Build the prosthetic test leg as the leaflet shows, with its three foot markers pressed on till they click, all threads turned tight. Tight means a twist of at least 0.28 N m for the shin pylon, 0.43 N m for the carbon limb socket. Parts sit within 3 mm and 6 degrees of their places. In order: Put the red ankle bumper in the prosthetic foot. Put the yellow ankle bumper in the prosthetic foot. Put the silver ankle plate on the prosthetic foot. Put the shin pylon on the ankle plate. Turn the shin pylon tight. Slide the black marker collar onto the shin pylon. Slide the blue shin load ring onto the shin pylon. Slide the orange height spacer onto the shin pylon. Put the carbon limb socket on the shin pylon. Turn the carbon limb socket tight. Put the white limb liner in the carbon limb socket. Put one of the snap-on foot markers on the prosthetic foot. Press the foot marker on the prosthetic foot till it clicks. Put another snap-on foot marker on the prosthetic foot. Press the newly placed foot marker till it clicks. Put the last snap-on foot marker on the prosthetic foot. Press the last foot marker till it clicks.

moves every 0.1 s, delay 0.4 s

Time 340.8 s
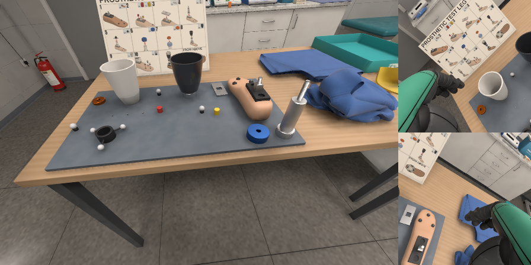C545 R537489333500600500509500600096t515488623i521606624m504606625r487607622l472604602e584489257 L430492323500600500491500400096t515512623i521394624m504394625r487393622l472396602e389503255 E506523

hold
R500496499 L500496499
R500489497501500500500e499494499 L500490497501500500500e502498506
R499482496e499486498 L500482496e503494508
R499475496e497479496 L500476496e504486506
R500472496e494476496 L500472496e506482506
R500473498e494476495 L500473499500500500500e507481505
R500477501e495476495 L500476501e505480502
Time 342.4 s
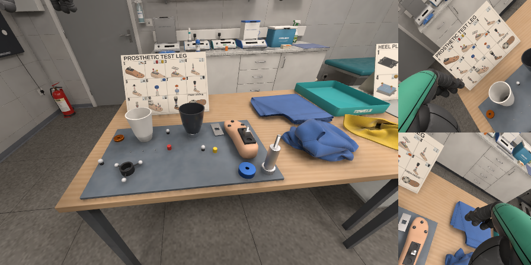C536 R539495346500600501510499600096t515488623i521606624m504606625r487607622l472604602e580498268 L432498337500600501491501400096t515512623i521394624m504394625r487393622l472396602e395518274 E506523

R501489502e499484497 L500489502499500500500e505490502
R501496503499500500500e500491499 L501496502e505497504
R501500502e500497501 L500499502e504502504
L500501501
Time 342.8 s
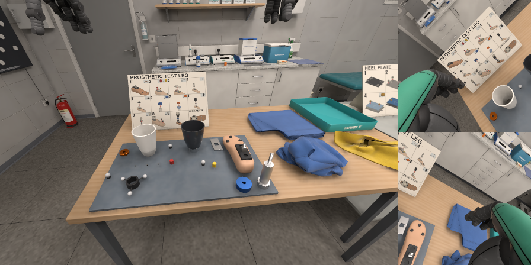C533 R540499353500600501510499600096t515488623i521606624m504606625r487607622l472604602e579501272 L433502344500600501491501400096t515512623i521394624m504394625r487393622l472396602e398522281 E506523

hold
hold
hold
L500498499 B502498501
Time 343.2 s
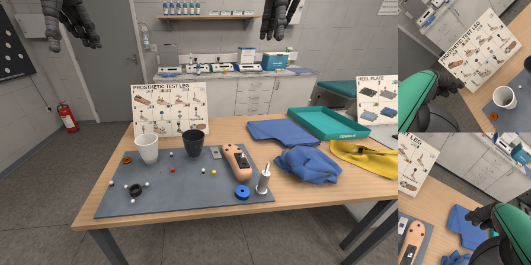C532 R541504356500600500510500600096t515488623i521606624m504606625r487607622l472604602e578502274 L433506348500600500491500400096t515512623i521394624m504394625r487393622l472396602e401526285 E506523

B506493504
B512485507
B517478511
R505501503 B523471514
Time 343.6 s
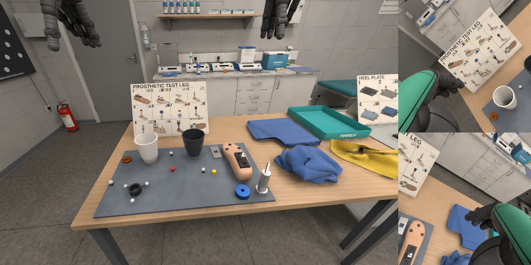C532 R540503356500600500510500600096t515488623i521606624m504606625r487607622l472604602e579502274 L433506347500600500491500400096t515512623i521394624m504394625r487393622l472396602e401526285 E506523

B528466516
B532461519
B535458521
B537455522
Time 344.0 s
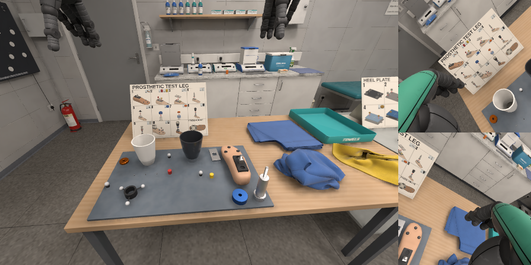C532 R540503356500600500510500600096t515488623i521606624m504606625r487607622l472604602e578502272 L433506347500600500491501400096t515512623i521394624m504394625r487393622l472396602e400526284 E506523

B537454523
B537455523
B536457522
B534459520
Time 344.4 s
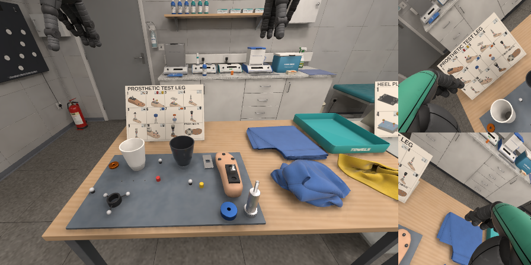C532 R540503356500600500510500600096t515488623i521606624m504606625r487607622l472604602e576502271 L433505347500600501491501400096t515512623i521394624m504394625r487393622l472396602e399526284 E506523

B531462518
B526468516
B521474513
B516481509
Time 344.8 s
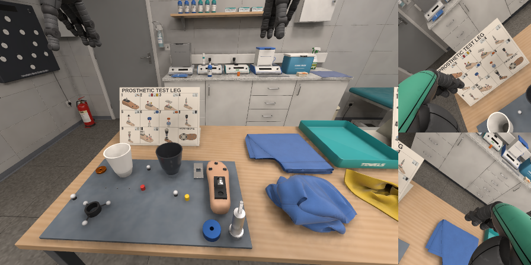C532 R540503356500600500510500600096t515488623i521606624m504606625r487607622l472604602e576502271 L433505347500600500491500400096t515512623i521394624m504394625r487393622l472396602e399526284 E506523

B510488506
hold
hold
hold
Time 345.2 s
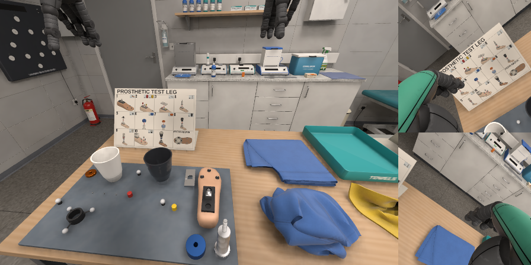C532 R540503356500600500510500600096t515488623i521606624m504606625r487607622l472604602e577502272 L433505347500600500491500400096t515512623i521394624m504394625r487393622l472396602e399525284 E506523

hold
hold
hold
hold
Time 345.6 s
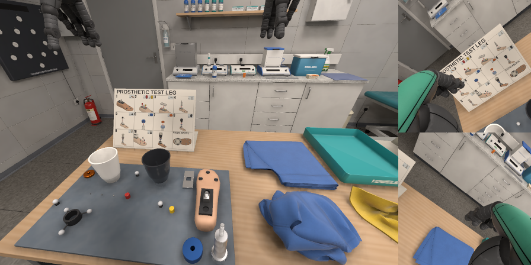C532 R540503356500600500510500600096t515488623i521606624m504606625r487607622l472604602e578502274 L433505347500600500491500400096t515512623i521394624m504394625r487393622l472396602e401526285 E506523

hold
hold
hold
E499503
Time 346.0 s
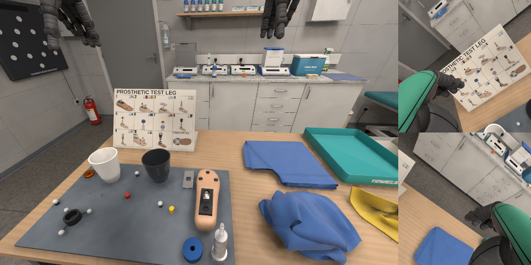C532 R540503356500600500510500600096t515488623i521606624m504606625r487607622l472604602e578502273 L433505347500600500491500400096t515512623i521394624m504394625r487393622l472396602e401526284 E506523

E493521
E485547
E478569
E477571
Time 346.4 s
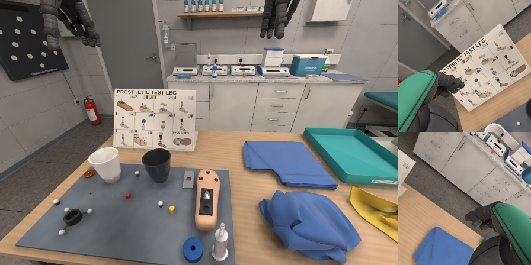C532 R540503356500600500510500600096t515488623i521606624m504606625r487607622l472604602e578502274 L433505347500600500491500400096t515512623i521394624m504394625r487393622l472396602e401526285 E506523

E483551
hold
hold
hold
